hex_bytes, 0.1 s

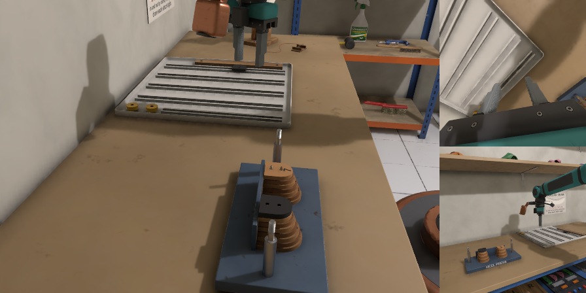R 67 268 895, 0 100 -1, 70 -1 -71, 52. Camera 1213, 0 48 87, 100 -1 0

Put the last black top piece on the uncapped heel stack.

92D7138077FD80972786E
